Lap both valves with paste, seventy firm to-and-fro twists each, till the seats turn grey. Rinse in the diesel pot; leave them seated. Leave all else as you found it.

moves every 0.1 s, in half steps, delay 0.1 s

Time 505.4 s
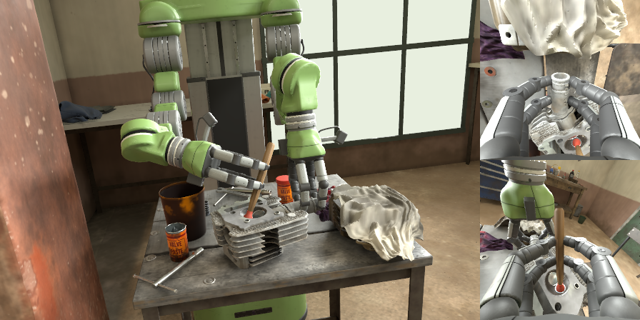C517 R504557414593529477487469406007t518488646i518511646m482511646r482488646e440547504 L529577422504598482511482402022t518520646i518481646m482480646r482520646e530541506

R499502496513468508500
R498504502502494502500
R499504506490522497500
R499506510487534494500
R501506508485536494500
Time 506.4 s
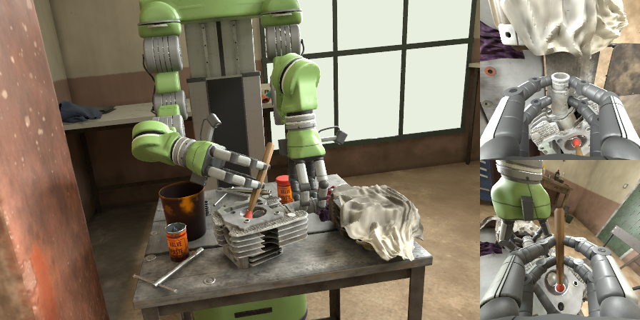C517 R504557414587522456467462414007t518488646i518511646m482511646r482488645e441555517 L529577422504598483511482402022t518520646i518481646m482480646r482520646e530541506

R503506506485538492500
R503506505485538492500
R501506504485536490500
R501506504485536490500
R501506504487532492500
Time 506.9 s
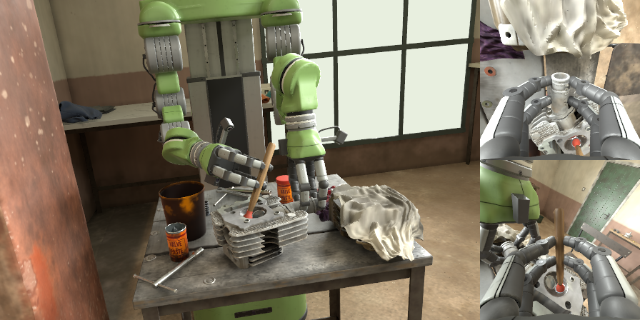C517 R504557414569508428437456436007t518488646i518511646m482511646r482488645e442562534 L529577422504598483511482402022t518520646i518481646m482480646r482520646e530541506

R500504502496508499500
R496502499507482505500
R494502497513468508500
R494502497515464508500
R494502497515462508500
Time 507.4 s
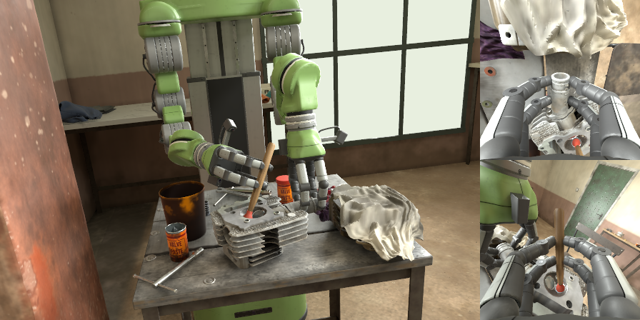C517 R504557414569508428438456436007t518488646i518511646m482511646r482488645e442563533 L529577422504598482511482402022t518520646i518481646m482480646r482520646e530541506

R494502497515462510500
R496502497515464510500
R496502497515464510500
R496502497517464510500
R497502495517464510500
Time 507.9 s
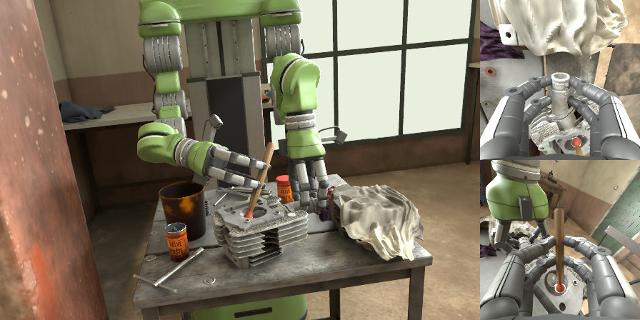C517 R504557414588522457467462414007t518488646i518511646m482511646r482488645e441555517 L529577422504598482511482402022t518520646i518481646m482480646r482520646e530541506

R497502495515462510500
R497502495515462510500
R497502495515464510500
R498502498513468508500
R498504502504494503500
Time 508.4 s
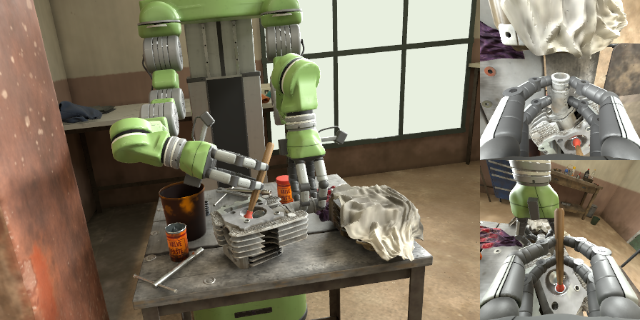C517 R504557413594533492501474404007t518488646i518511646m482511646r482488646e440539496 L529577422504598482511482402022t518520646i518481646m482480646r482520646e530541506

R499504506492520497500
R499506510485534494500
R499506508485536492500
R501506508485536492500
R501506506485536492500
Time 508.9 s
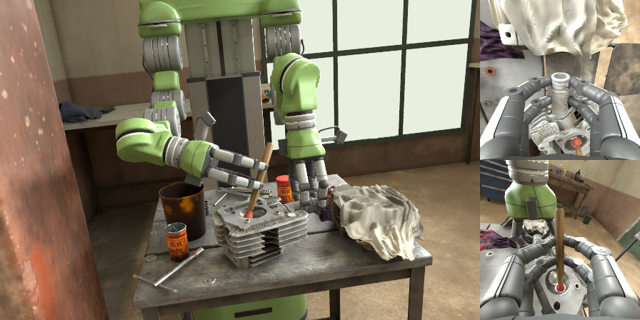C517 R504557414593529476486468406007t518488646i518511646m482511646r482488646e440547505 L529577422504598483511482402022t518520646i518481646m482480646r482520646e530541506

R501506506485536492500
R503506506485538492500
R503506506485538492500
R501506506485536492500e505526563
R501506504485536492500
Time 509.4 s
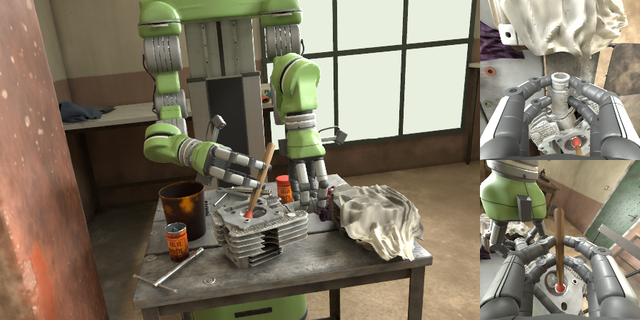C517 R504557414583518447457460419007t518488646i518511646m482511646r482488645e441558525 L529577422504598483511482402022t518520646i518481646m482480646r482520646e530541506

R503506505485538492500
R503506505485538492500
R501506504485534492500
R499504504491522495500
hold
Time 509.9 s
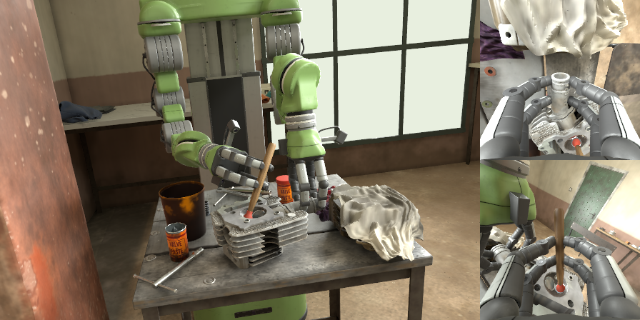C517 R504557414561504421431455444007t518488646i518511646m482511646r482488645e443563538 L529577422504598483511482402022t518520646i518481646m482480646r482520646e530541506

hold
hold
R498504500506486503500
R496502499511472508500
R494502497515466508500i500465477m500465478r500536476
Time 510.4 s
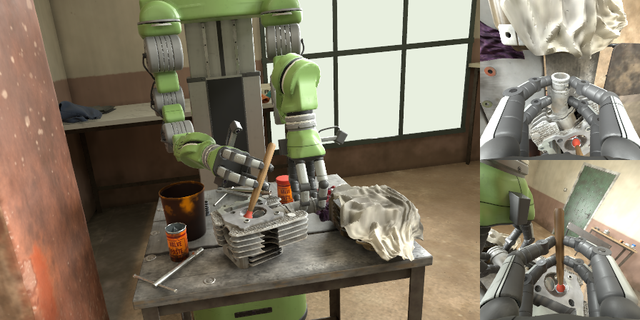C517 R504557414559502420429455446007t518488646i518511646m482511646r482488645e443563537 L529577422504598482511482402022t518520646i518481646m482480646r482520646e530541506

R494502497515464508500
R494502497515462510500
R494502497515462510500 Lt500488496i499519493m499518493r499482493
R494502497515464510500
R496502497515464510500
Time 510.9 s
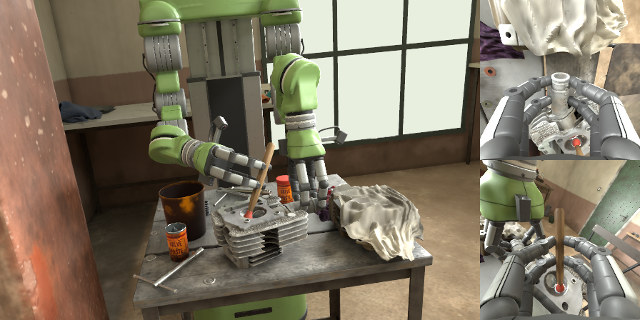C517 R504557414581517444454459421007t518488646i518511646m482511646r482488645e441558524 L529577422504598482511482402022t518520646i518481646m482480646r482520646e530541506

R496502497517462508500
R497502495517462510500
R497502495515464510500 Li499518493m499518493r499482494
R497502495515464510500
R497502495515464510500
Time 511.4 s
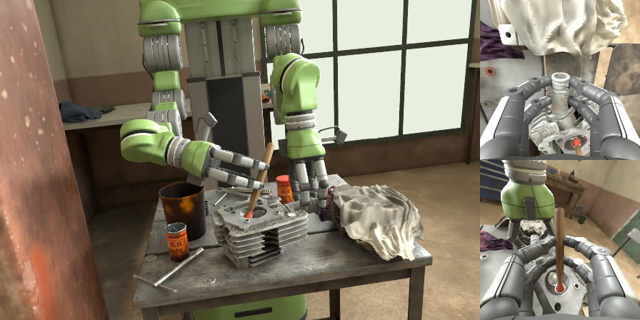C517 R504557414593529477487469406007t518488646i518511646m482511646r482488645e440546504 L529577422504598482511482402023t518520646i518481646m482480646r482520646e530541506

R498502498513468510500
R498504502504492503500 Lt500488496i499517494m499517494r499483494
R499504506492520497500
R499506510485534494500
R501506508485536492500
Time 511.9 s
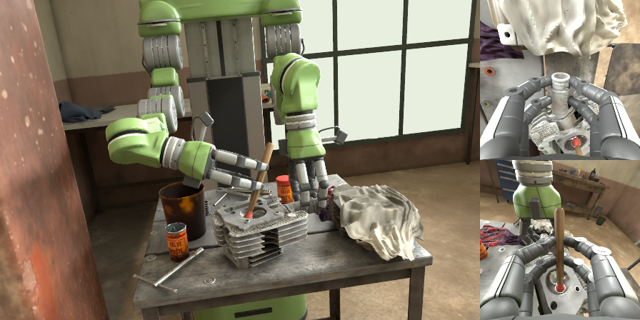C517 R504557413594533491500474404007t518488646i518511646m482511646r482488645e440539496 L529577422504598482511482402023t518520646i518482646m482481646r482520646e530541506

R501506506485536492500
R501506506485538492500 Lt500489496i499516494m499516494r499484494
R501506506485538492500 Li499516494m499516494r499484494
R501506506485536492500 Li499516494m499516494r499484494
R501506506485536492500 Li499516494m499516494r499484494
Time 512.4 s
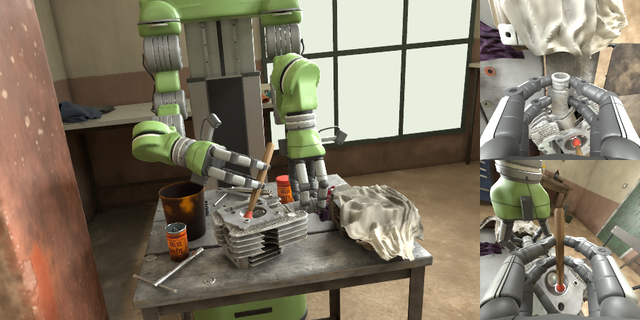C517 R504557414588523459469463412007t518488646i518511646m482511646r482488645e441554517 L529577422504598482511482402023t518520646i518481646m482480646r482520646e530541506

R501506506485538492500 Li499516494m499516494r499484494
R501506506485538492500
R503506505485536490500
R503506505485538492500
R501506504487532494500
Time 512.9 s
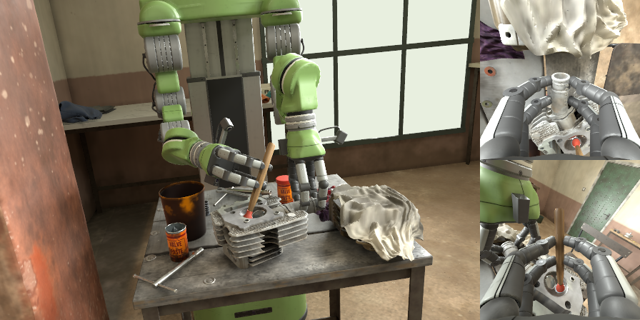C517 R504557414571510430440456433007t518488646i518511646m482511646r482488645e442562534 L529577422504598482511482402023t518520646i518481646m482480646r482520646e530541506

R500504502496508497500
R496502499508480503500
R494502497513468508500
R494502497515464510500
R494502497515464510500
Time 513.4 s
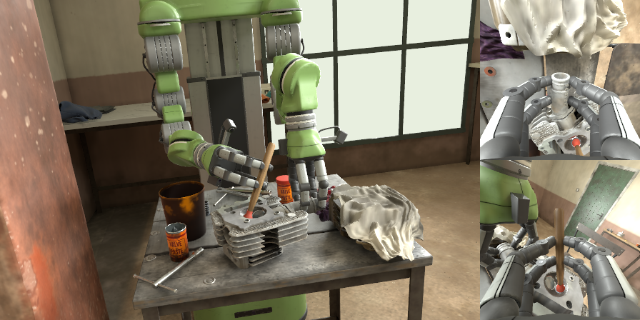C517 R504557414569508428438456435007t518488646i518511646m482511646r482488645e442562533 L529577422504598482511482402023t518520646i518481646m482480646r482520646e530541506

R494502497515464508500e492466438 Le500502498
R494502497515464508500
R496502497515462510500
R496502497515462510500
R497502495517464510500
